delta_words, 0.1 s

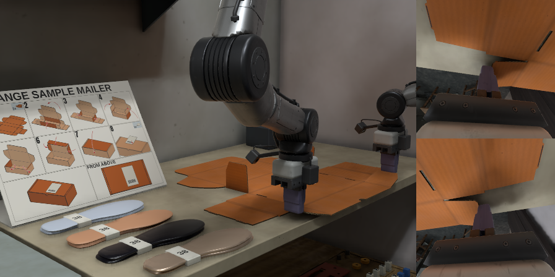R 481 360 1394, 1 100 1, 70 -1 71, 0. L 178 362 1083, -1 100 -1, 70 2 71, 0. Base. Camera 1193, 0 20 98, 100 1 0

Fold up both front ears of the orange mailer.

R left 8 up 18 near 9 tipnear 1 tipleft 1 open 1 L right 9 up 19 away 8 tipaway 1 tipright 1 open 1 B500500500
